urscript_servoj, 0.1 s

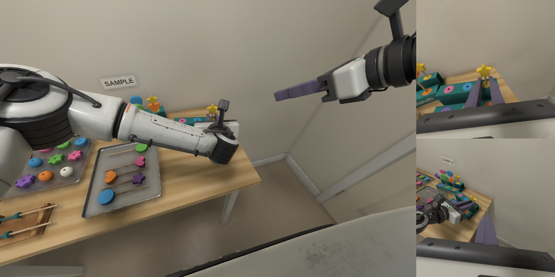R joints 120 96 -92 138 90 -65 25, 429 -293 239, 71 28 -65, 37 -93 0, 0. L joints 98 -11 -118 90 29 -76 116, 567 -145 84, 90 -17 -41, -19 -98 0, 20. Torso joints 337. Base. Camera 146 -20 444, 65 -17 -74, -25 -97 0
servoj([2.0963, 1.6812, -1.6023, 2.4152, 1.5625, -1.1367, 0.4336]) # right
rq_move(255) # right
servoj([1.7097, -0.1989, -2.0601, 1.5727, 0.4998, -1.3189, 2.0254]) # left
rq_move(215) # left
set_torso([0.337])
set_base([0.000, 0.000, 0.0000])

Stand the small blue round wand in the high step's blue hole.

rq_move(254) # right
servoj([1.7104, -0.1971, -2.0587, 1.5848, 0.4985, -1.3283, 2.0293]) # left
set_base([0.000, 0.000, -0.0003])
